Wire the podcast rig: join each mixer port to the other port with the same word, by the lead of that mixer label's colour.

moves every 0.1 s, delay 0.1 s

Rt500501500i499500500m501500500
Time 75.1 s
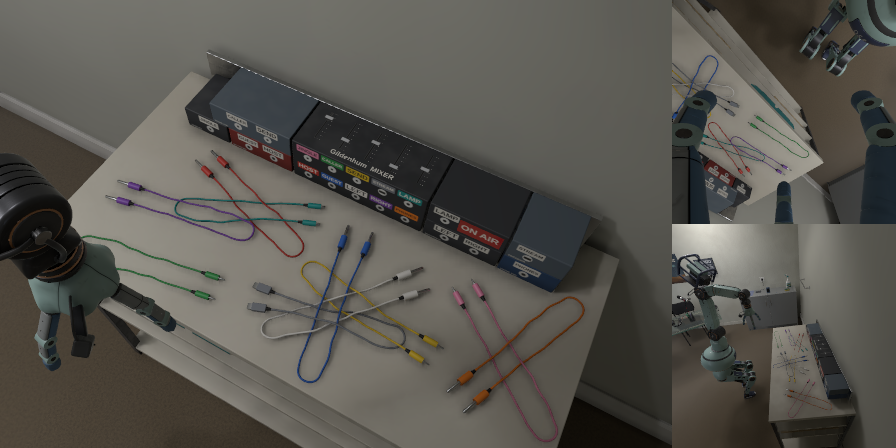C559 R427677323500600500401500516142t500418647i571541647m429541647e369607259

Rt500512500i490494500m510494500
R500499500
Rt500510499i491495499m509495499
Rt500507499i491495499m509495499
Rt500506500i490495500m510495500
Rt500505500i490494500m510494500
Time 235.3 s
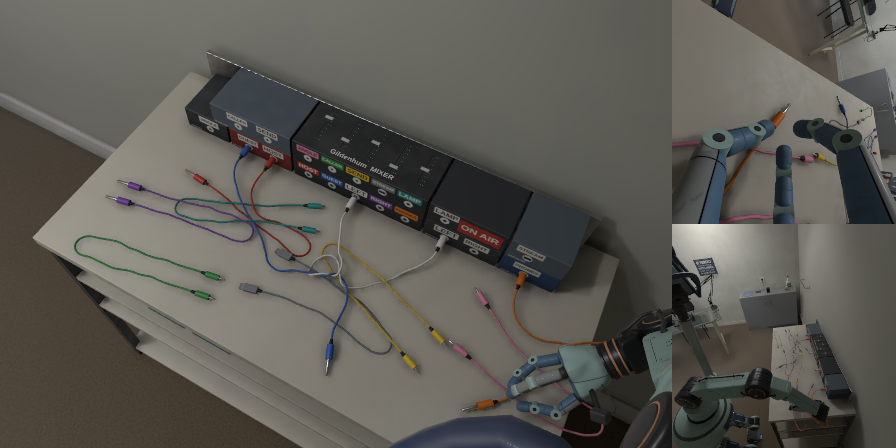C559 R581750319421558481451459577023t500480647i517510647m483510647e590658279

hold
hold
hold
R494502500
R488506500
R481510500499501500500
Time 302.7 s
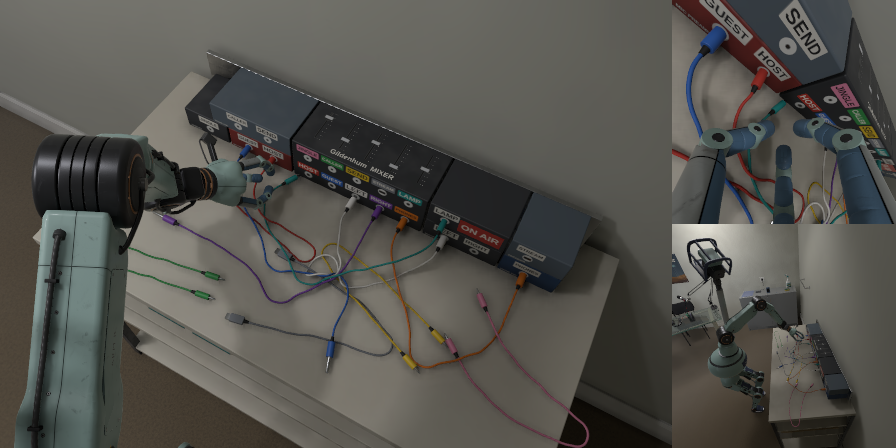C559 R465747426560560553580460455023t500480647i517510647m483510646e432637346

R506510508502494498500
R506507507501497499500
R504503504
hold
R500500500
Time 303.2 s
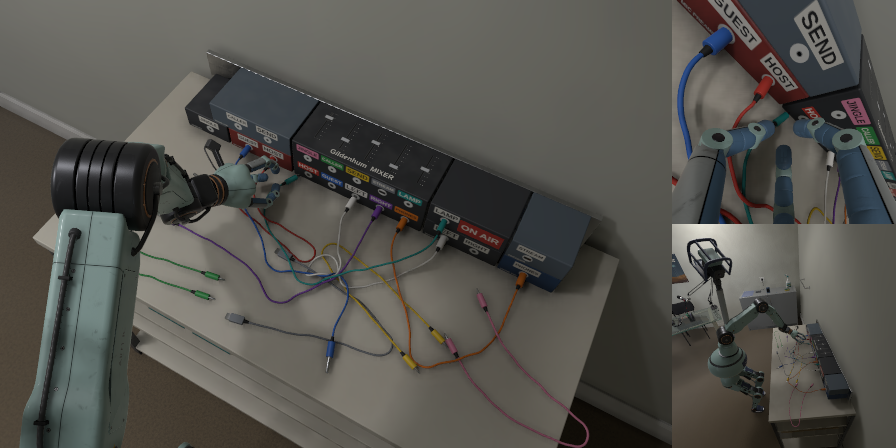C559 R467751430557557559582459461023t500480647i517510647m483510646e435641348

hold
R501501501
R504503504
R509505507
R515510511
R518513514
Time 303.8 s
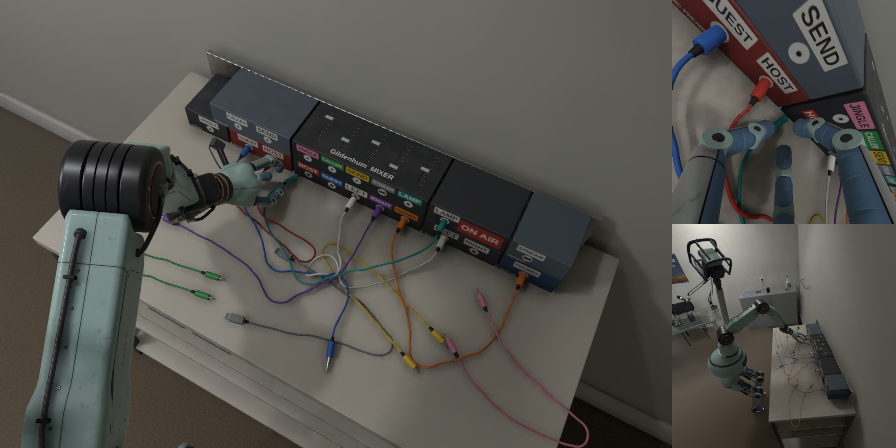C559 R470752432557557559582459461023t500480647i517510647m483510646e436643349

R514515511500499501500
R508513506
R504510502
R501507501t500505500i495497500m504498500
R500506501
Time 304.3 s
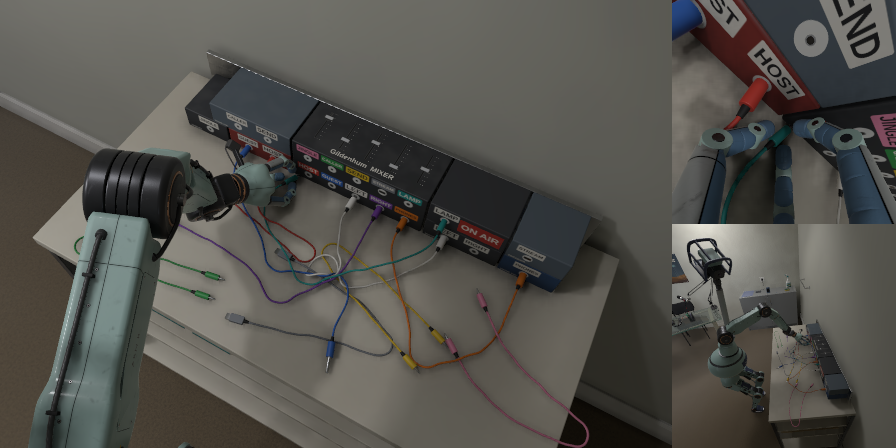C559 R475759436556558559583459461023t500481646i517510647m483510646e440651352

R500507500t500504500i495497499m504498500
Rt500503500i495497499m503497500
Rt500499500i497498498m501497499
Rt500502499i494497497m504495497
Rt500502499m504495497
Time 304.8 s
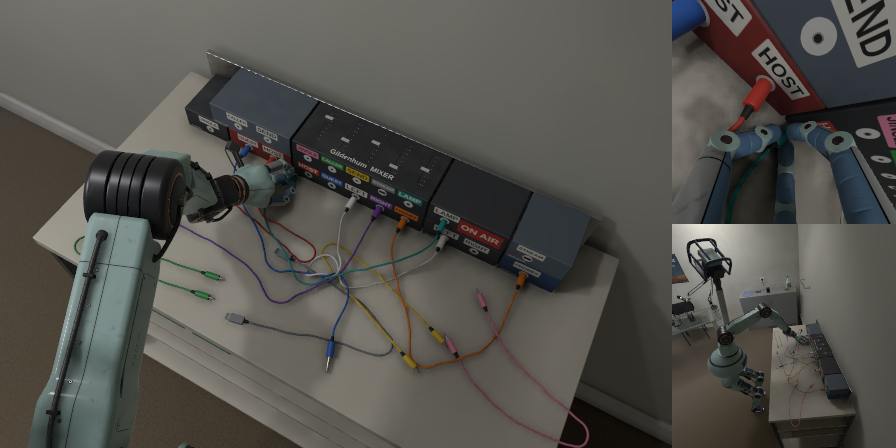C559 R475760436556557560583460461010t500488645i510505646m488509646e439652352

R500502500m504495498
R500499499
R500495499
R499491499
R496486498t500502500i501500501m502496499
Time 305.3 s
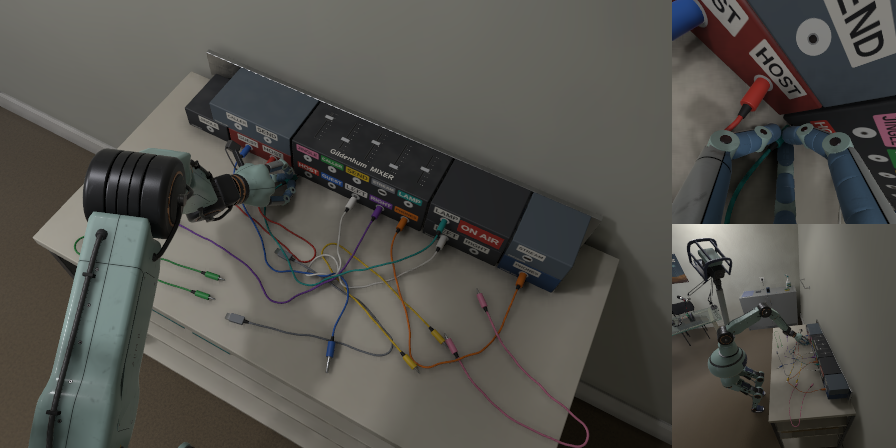C559 R475758436556558559583460461006t500488645i506504644m489509646e440651352

R495484497
R495486497
R496490498i499500500m503496498
R498495499
hold
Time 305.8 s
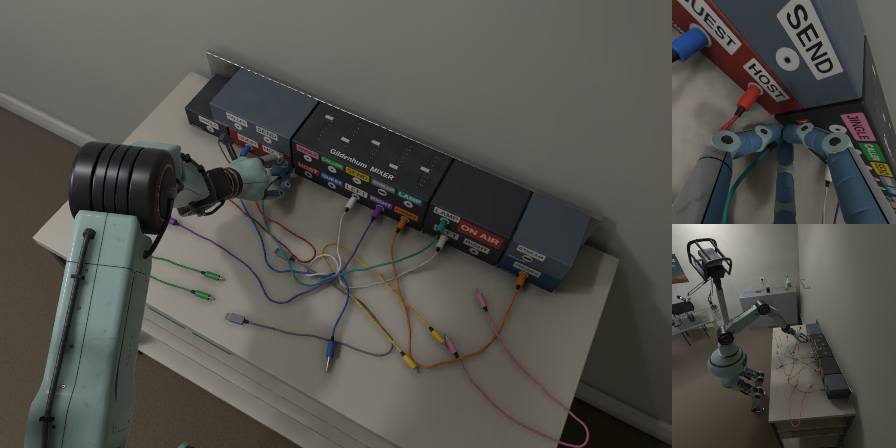C559 R473752435556558559583459461007t500487646i507504645m489508646e438645349

hold
R498495499500498500500
R495489498500495500500
R491481497499491500500
R489476498499487501500
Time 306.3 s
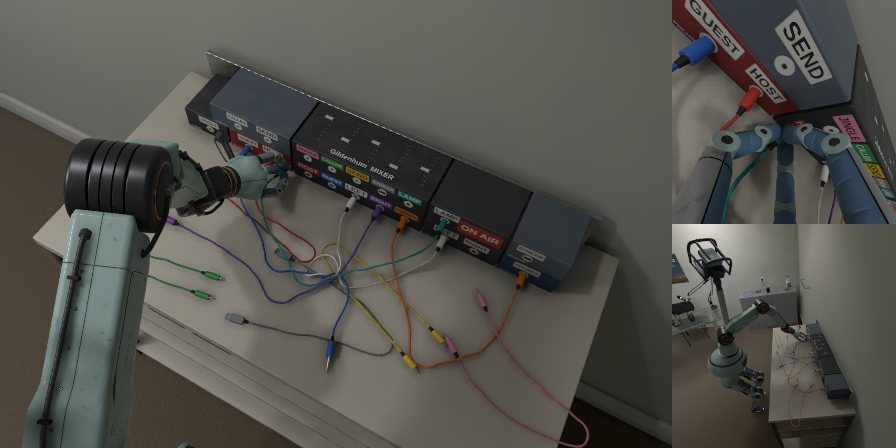C559 R471749434553558562585459466006t500487646i506504644m489508646e438642348

R488479501499484501500t500504498m504496498
R488490505499483501500
R487505509499484501500m502496499
R488515511499486501500
R494519511499491501500
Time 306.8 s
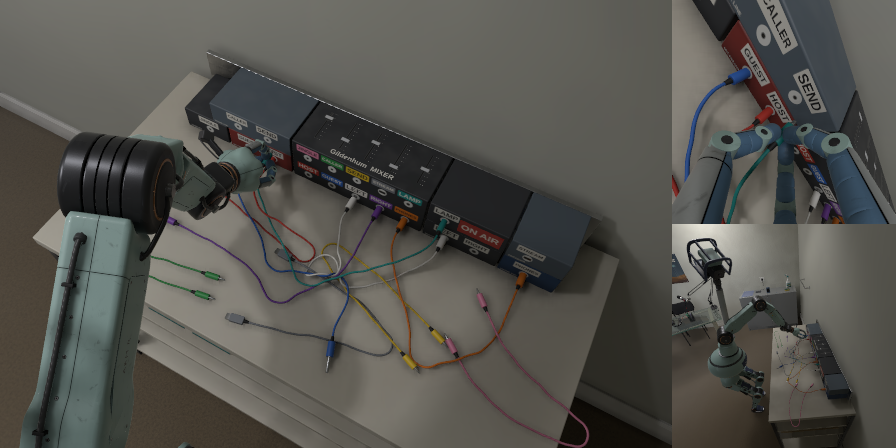C559 R463744437533560573591460492006t500488646i506504644m489508646e441634344

R499518510499495500500t500503499i499499500m503495498
R501512508500497500500
R502507506
hold
hold
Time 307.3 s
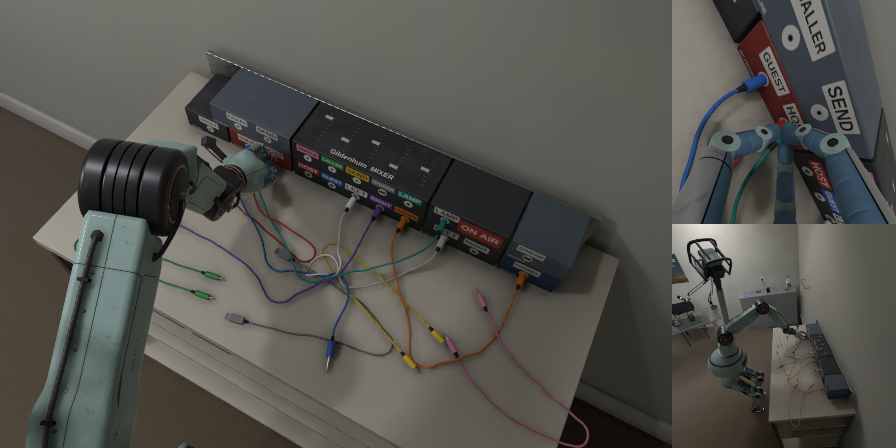C559 R463751441527560575592460499005t500488646i505503644m490508647e443641347

hold
hold
R500501500498503501500i501501500m502496498
R500503501496507502500
R499504501495508502500
R499505500496507501500t500502499m502497499
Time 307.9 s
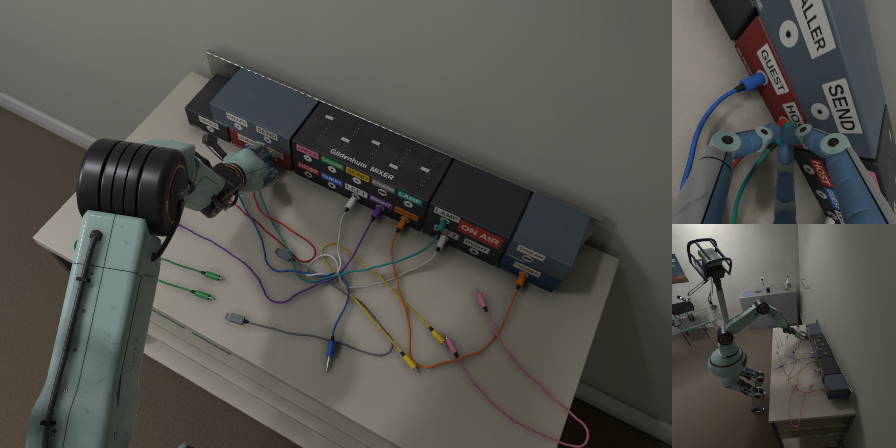C559 R463751441530563572592461496005t500488646i506503644m489508646e442641347

R501506499504505498500t500501500m501499500
R501506499512502494500t500499500m499500500
R500508499515500492500t500497500i502501500m497501500
R499509500515500492500
R498506500510500495500
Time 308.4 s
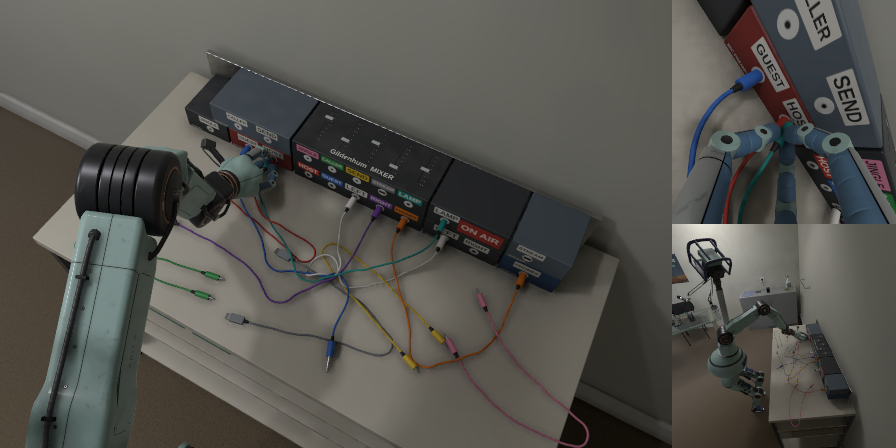C559 R464754441538552576589457485009t500486646i508505645m489510647e440646350

Rt500501500i501500501m501496499
Rt500505498i496497498m506494497
Rt500506498i495496498m507494497
Rm506495497
Rt500503499i494498498
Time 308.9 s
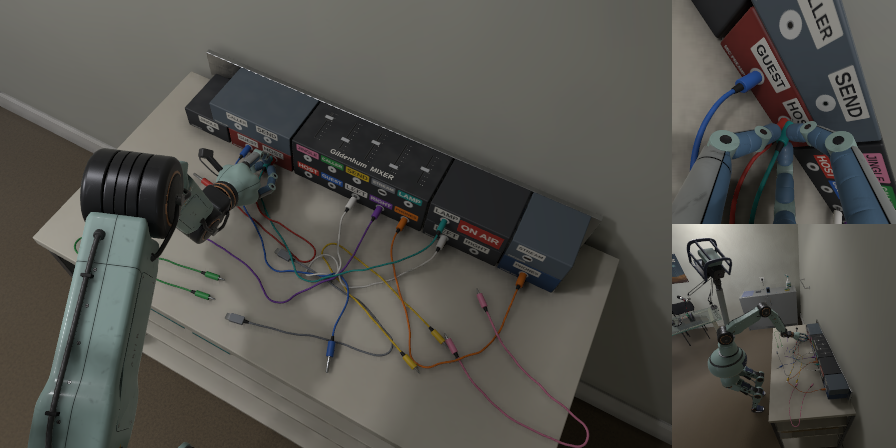C559 R463754441541544580587455480009t500488645i510505645m489508646e439650352

hold
hold
hold
R500499500
R499495498
R498490497
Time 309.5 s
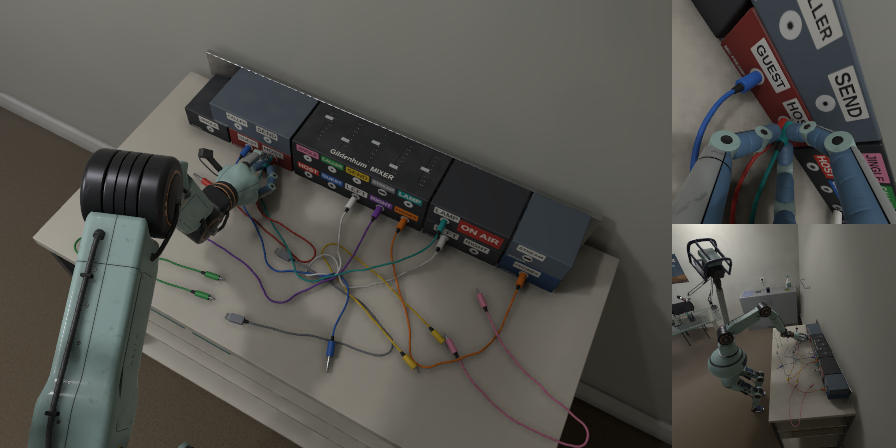C559 R463754441541544580587455480008t500488646i510505645m488508646e439650351

R498488497t500501499i497499499m504498498
R498491497
R499496499t500502499
hold
hold
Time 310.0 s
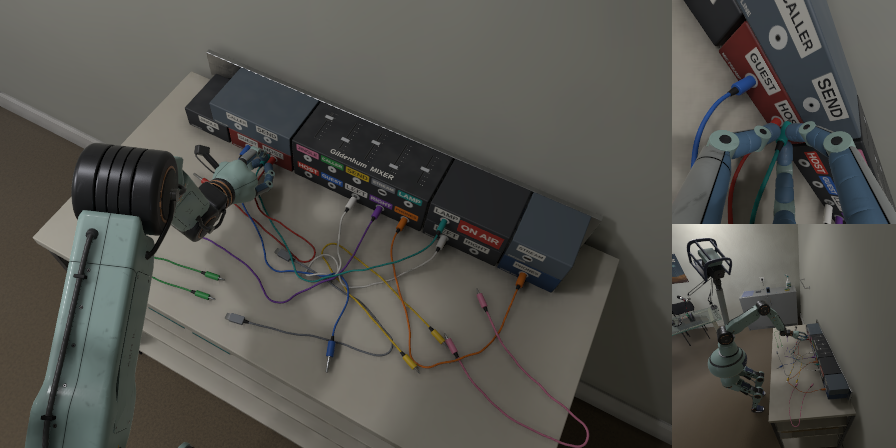C559 R462750440540544580587455481009t500487646i510505646m488507646e439646350

hold
R505499494501502499500t500506497i491496495m509495495
R512499488501505499500t500512494i484492490m516490490
R521499480502510499500t500516491i480490486m521488486
R527499472503515498500i480490486m521488486
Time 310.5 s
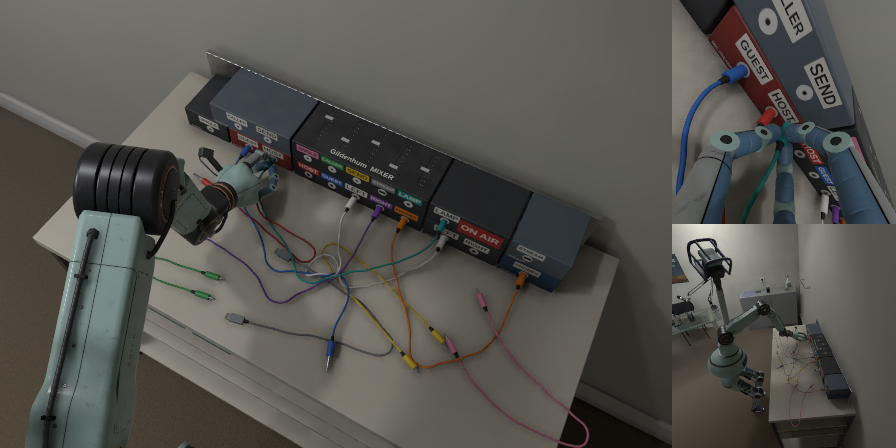C559 R466750436545543579586455476006t500488645i508504645m489507646e439645350

R532499466503517497500t500516491i479490485m522487485
R534498465503518497500t500518489i477488482m524485482
R535498465503519497500t500519488i476488481m525484480
R535498464502519497500t500520488m526484480
R535498464502519496500i475487480m526483479
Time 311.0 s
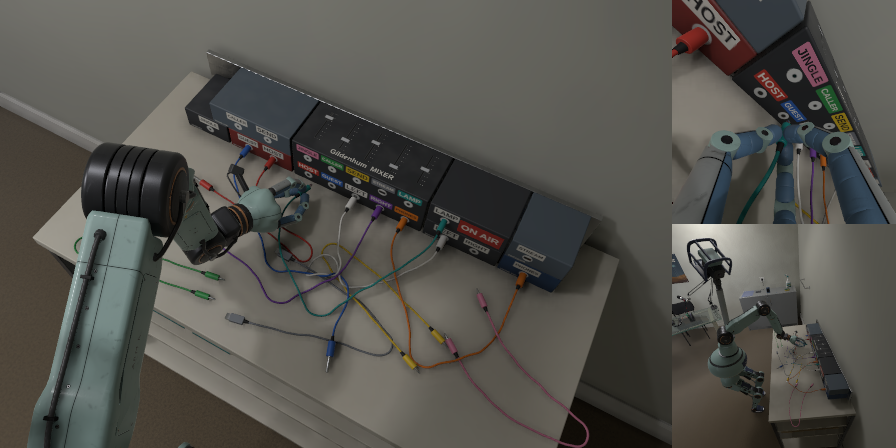C559 R485748418569536562571454447005t500489645i508504644m490507645e442645349

R536498464502519496500t500521487i474487479m527483478
R536499465502519496500i473486478m528482477
R535498466502519496500
R534498467501516496500
R533498471501512497500
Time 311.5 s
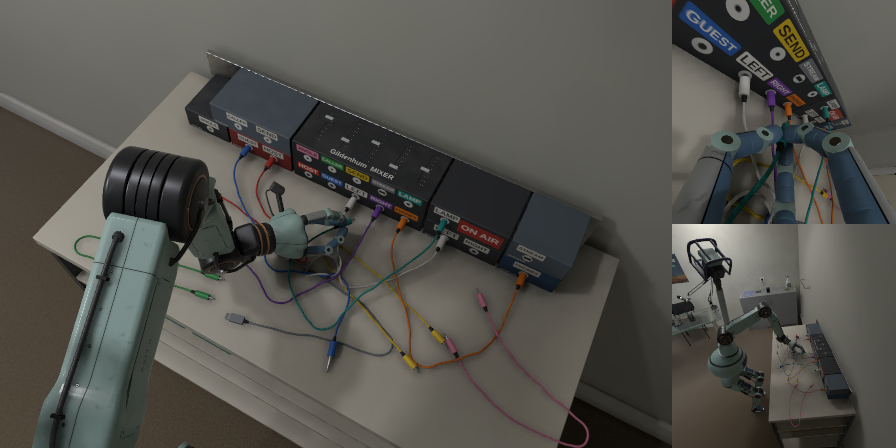C559 R506747399589529537546452425005t500489645i507504644m490507645e447647349

R529496479501504498500t500519488i476488481m525483480
R524495488501495498500t500514492i482492487m519486486
R521494494500487499500
R519494497500483500500
R518494498500481500500t500516490i480490485m522486484
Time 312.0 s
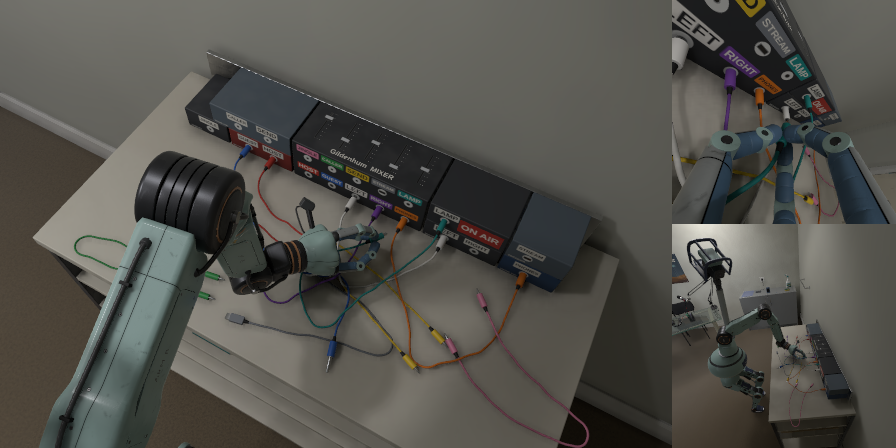C559 R520745391587526542549451428005t500489645i508504644m489507646e458646345

R518494499500481500500
R518495500500481500500t500518489i477489483m524484481
R517496503500481500500t500521487i474487479m527482478
R515498508500481500500t500522486i473487477m528481476
R512500513500481501500
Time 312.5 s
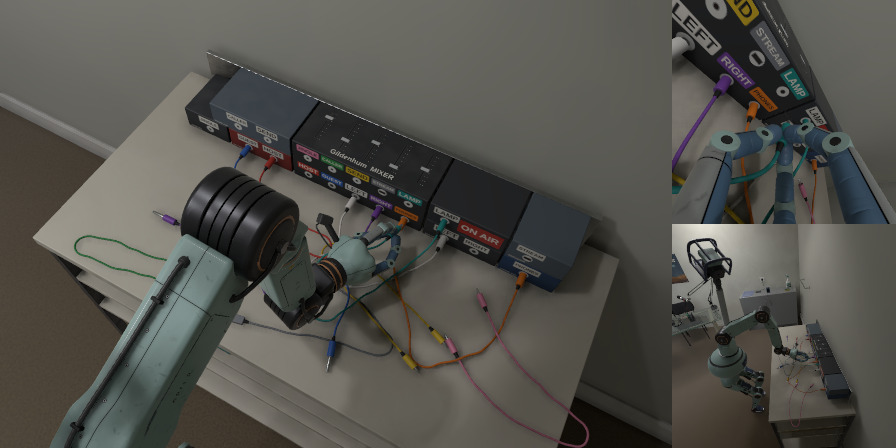C559 R529742392568526569571451449005t500489645i507504644m490507645e474642336

R510501516500484500500i473487478
R508502516500488500500
R505502513500492500500
R503502508t500520488i476488481m526483479
Rt500517490i478490484m523484482
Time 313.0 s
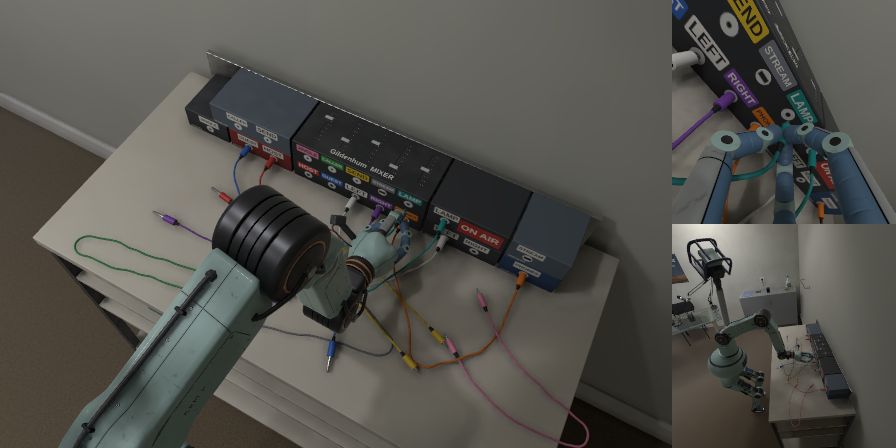C559 R532743400551526582580451466005t500489645i507504644m490507645e483644331

R500500501t500515491i481492487m520486485
hold
hold
R501500502499499501500
R502500504498498502500
R503499505498498502500
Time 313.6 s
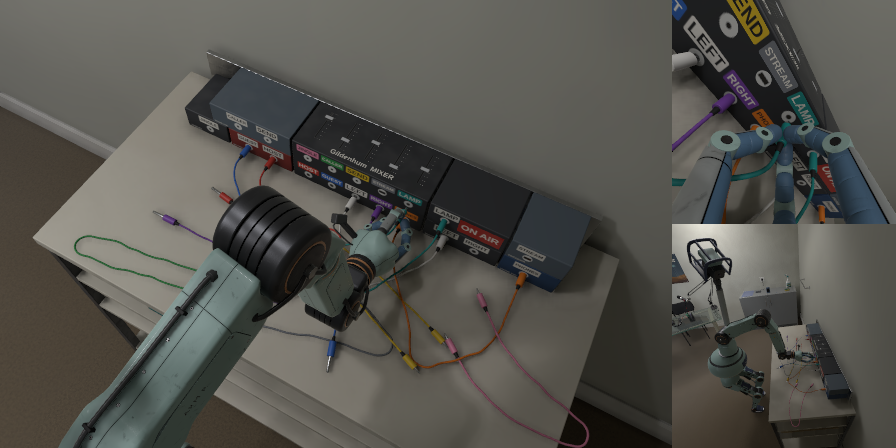C559 R532743401550527583581452467005t500489645i507504644m489507645e483644331

R503499505498499501500
R503500505
R502501505
R502500504
R502500503t499518490i478490484m524484482
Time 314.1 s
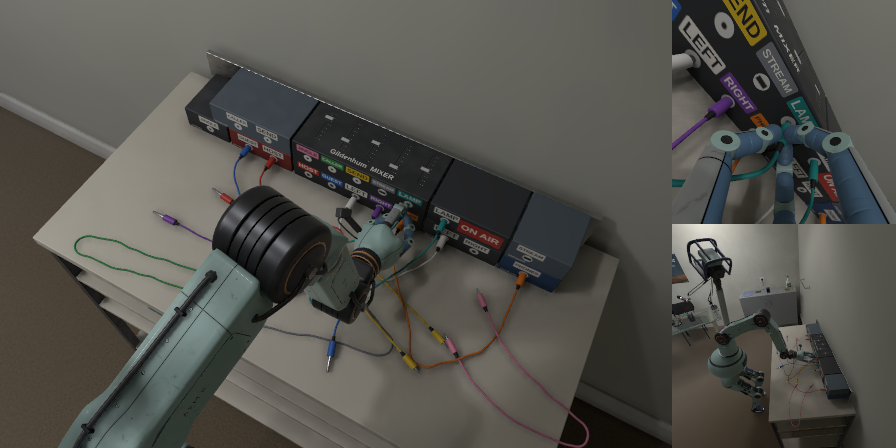C559 R534743404548530583582452469005t500489645i507504644m489507645e483644331

R502500503t499520487i475488480m527482478
Rt499523485i473486477m529481475
Ri473487478
Rt499522486
hold
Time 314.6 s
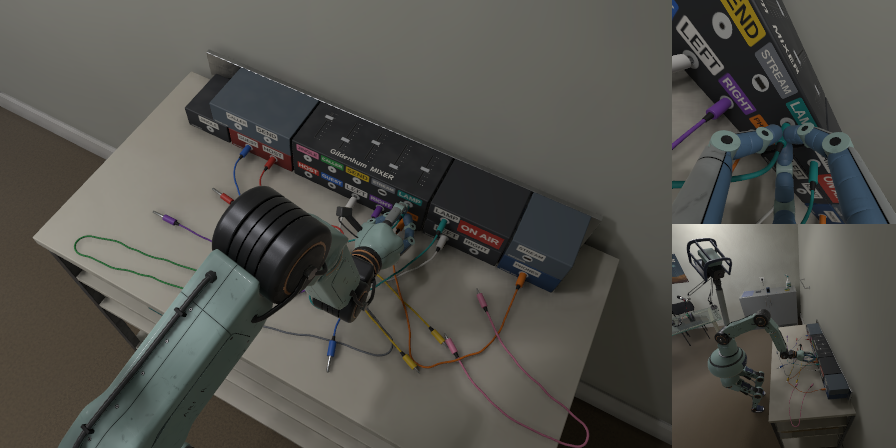C559 R534743404548530583582452469005t500489645i507504644m489507645e483644331

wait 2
R502500503
R503500505
R504500507
R505500509
R506501509
R505500508t500523485i473485477m530482475
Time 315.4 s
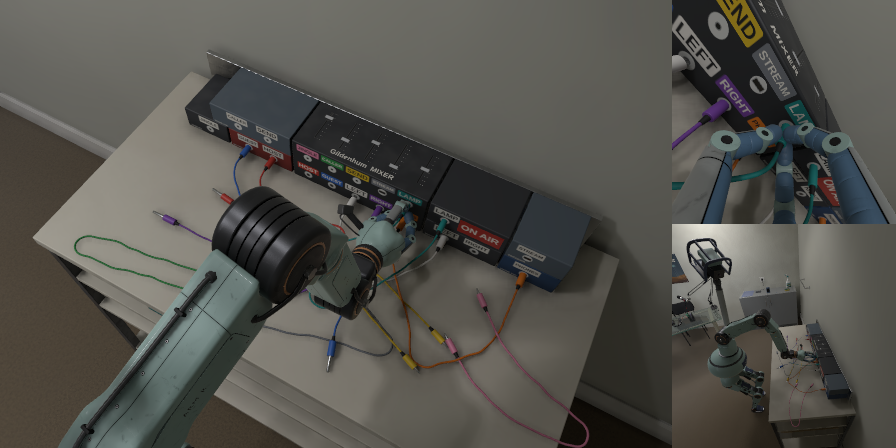C559 R535743405548530583582452469005t500489645i507504644m489507645e483644331

hold
Ri473485476m530482474
hold
Rt500524484m531482474
Ri472484475
Rm531481473
R503500505
R501500501
R500500500
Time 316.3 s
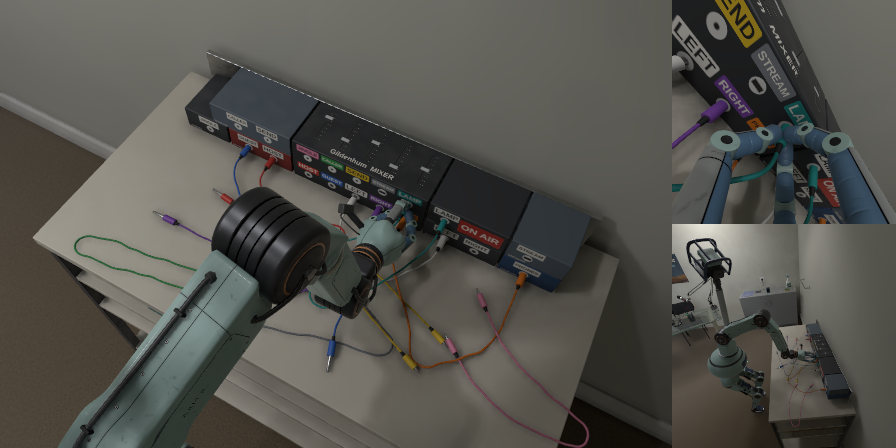C559 R535743405548530583582452469004t500489645i507504644m490507645e483644331

R500500500t500522486i474485478m528482477
R500500500t500510494i487493491m514491491
Rt500499500i500501500m499500500
R500500500t500497500i502501500m498501500
Rt500496500i503502500m497502500
Rt500497500i503502500
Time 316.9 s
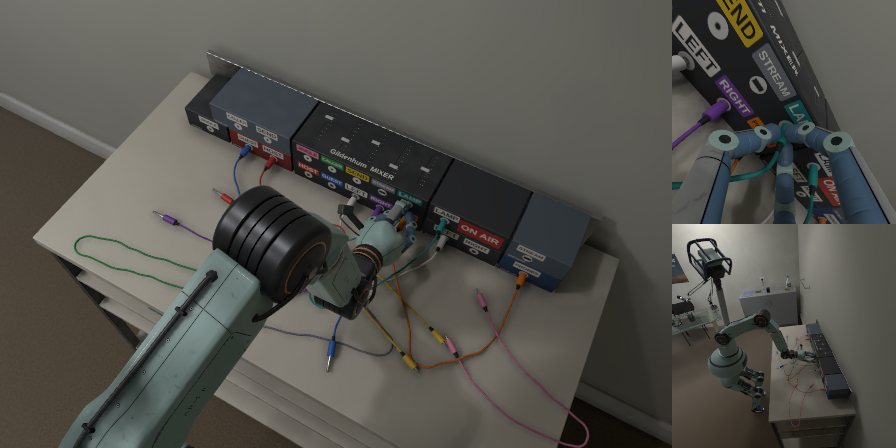C559 R535743405548529583582452469009t500487645i509504644m488508646e483644331

Rm498501500
Rt500498501i505503501m498501500
Rt500497501i505503502m497501501
Rt500497501i505503502
Rt500497501
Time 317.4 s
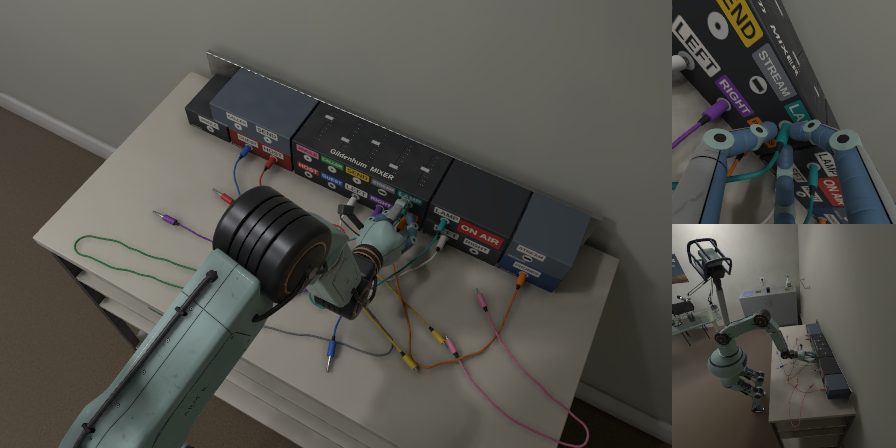C559 R535743405548529583582452469018t500483646i514508645m485510646e483644331

Ri502502501
Rm499500500
Ri501501500
R499498498
R497494496
R495488493500501500500
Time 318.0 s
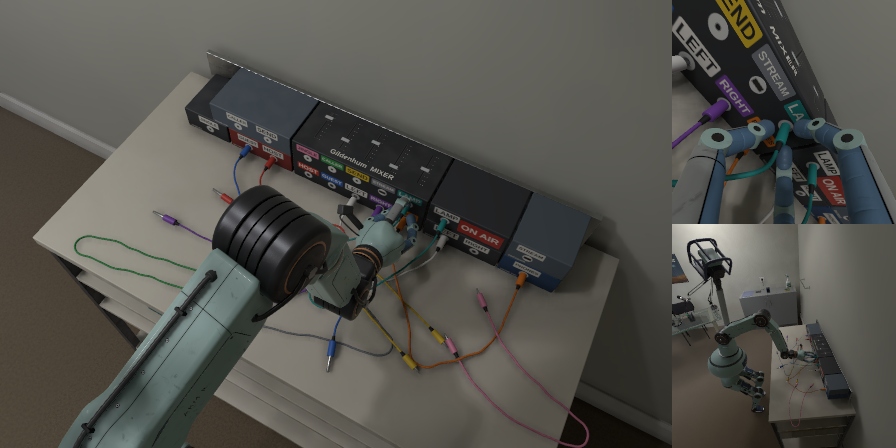C559 R534742405548529583582452469024t500480647i517510647m483510646e483644331

R493483491499502500500
R491481490499506501500
R491482490499511501500
R492486491499516501500
R492491491498518501500
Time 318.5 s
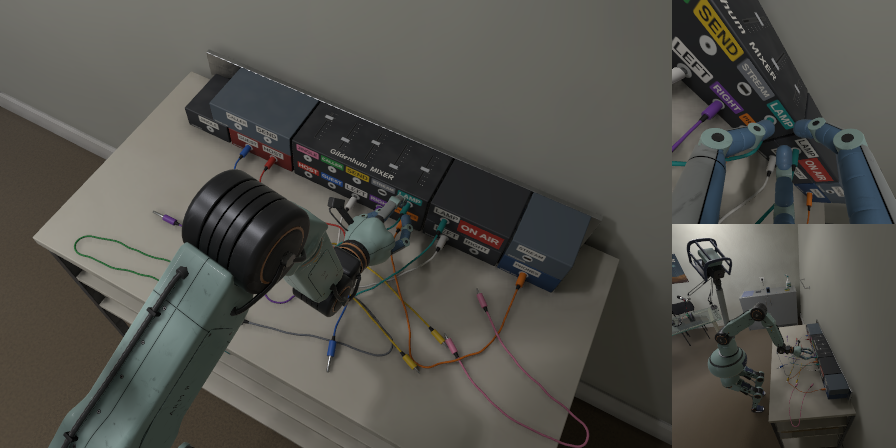C559 R530733399557531576578452460024t500480647i517510646m483510646e477634329

R490495489498519502500
R490497488498520502500
R490500488498520502500
R490500488499520502500
R490500488499520502500
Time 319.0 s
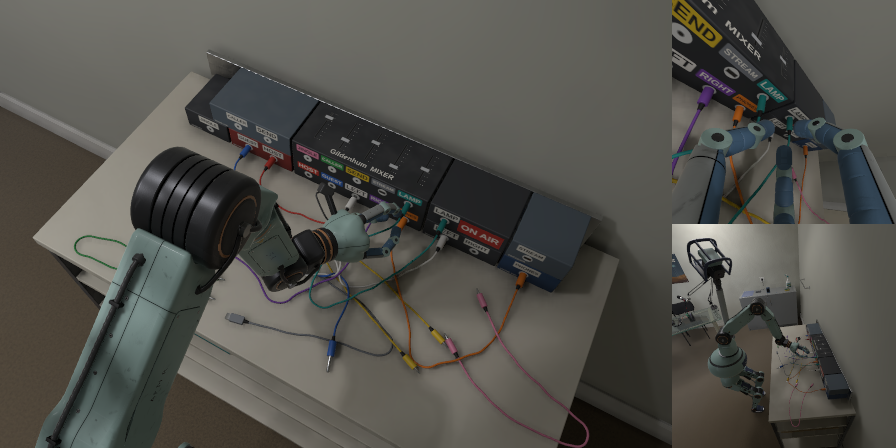C559 R526731392579536550562454436024t500480647i517510646m483510646e465628333

R489500488499520502500
R490500488499519502500
R490500488499519502500
R491500488499520502500
R490500488499520502500
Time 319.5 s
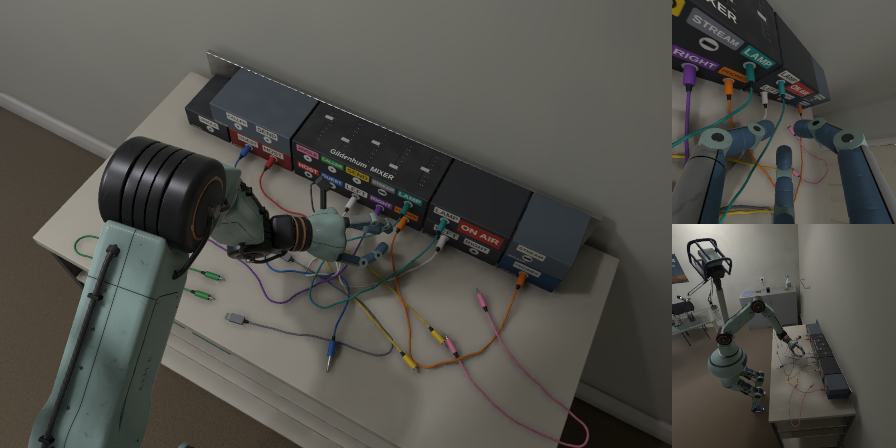C559 R521731384590539519537455419024t500480647i517510646m483510646e456628337

R490500487500520502500
R491500487500520502500
R491500488500519503500
R491500488500519503500
R491500488500519502500
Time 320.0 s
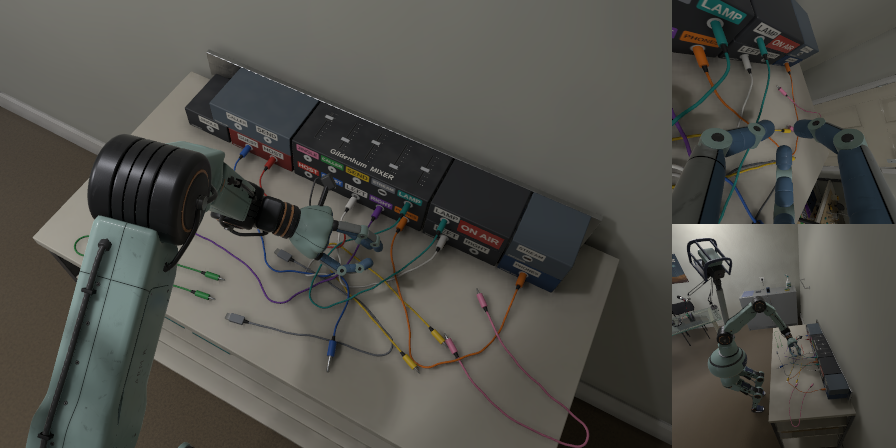C559 R516731376589544487509456411024t500480647i517510646m483510646e452631340

R491500487500519502500
R491500487501519502500
R492500487501520502500
R492500488501520502500
R492501488501519502500
